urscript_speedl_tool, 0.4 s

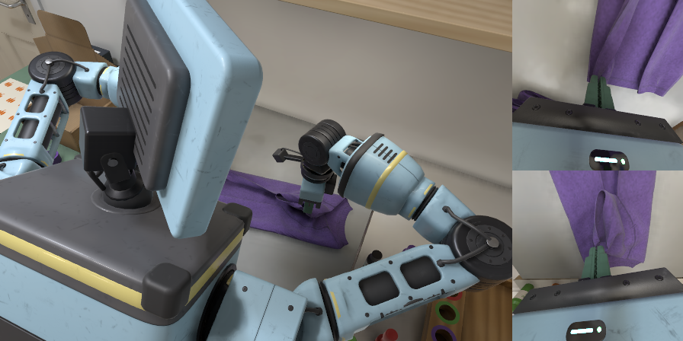R 135 665 487, 0 100 0, 26 0 97, 2. L -144 711 663, 1 100 -1, -27 0 -96, 3. Base. Camera 743, 1 74 67, 100 -2 0

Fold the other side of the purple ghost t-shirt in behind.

speedl(in_tool([-0.001, -0.006, 0.007, 0.00, 0.00, 0.00]), a=5) # right
rq_move(255) # right
speedl(in_tool([-0.001, 0.001, 0.001, 0.00, 0.00, 0.00]), a=5) # left
rq_move(255) # left
set_base([0.000, 0.000, 0.000])
